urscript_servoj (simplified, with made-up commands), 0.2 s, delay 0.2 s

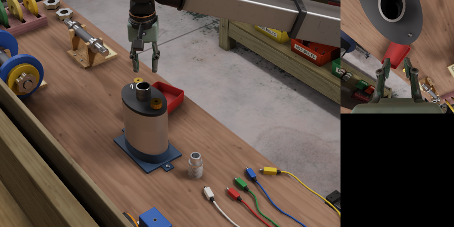R joints 33 106 259 259 0 -106 96, 834 -517 193, 0 -1 -100, 78 -63 0, 35. Torso joints 598. Camera 1491 504 1011, -45 -63 -63, -80 60 -2
servoj([0.5814, 1.8517, 0.259, 0.259, -0.0063, -1.8510, 1.6684])
rq_move(162)
set_torso([0.598])

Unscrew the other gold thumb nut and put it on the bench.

servoj([0.4707, 1.9073, 0.262, 0.262, -0.0017, -1.9100, 2.5823])
